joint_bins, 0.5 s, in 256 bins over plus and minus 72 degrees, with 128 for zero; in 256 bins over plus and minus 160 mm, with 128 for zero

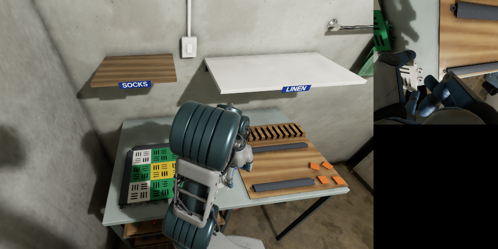R joints -44 78 2 130 17 40 91, 392 -123 920, -3 -25 -97, -72 -66 19, 35, tips 0 -71 157, -24 0 96, 0 -17 125, -74 0 160. Torso joints 563. Base. Camera 22 151 1541, 73 -11 -67, -15 -99 0

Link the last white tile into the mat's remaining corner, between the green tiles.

127 128 134 134 113 124 141 32 128 128 128 128 128 128 128 128 128 128 128 128 128 128 128 128
